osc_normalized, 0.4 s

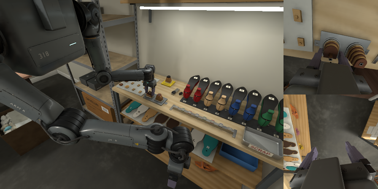R 584 -90 115, 0 0 -100, 0 -100 0, 94. L 284 489 53, 0 0 -100, 96 -27 0, 54. Base. Camera 577 -374 699, -32 75 -59, 93 36 -4

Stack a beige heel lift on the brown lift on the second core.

[0.000, 0.000, 0.000, 0.000, 0.000, 0.000, -1.00, 0.001, -0.001, 0.037, 0.000, 0.000, 0.000, -0.14, 0.000, 0.000, 0.000]
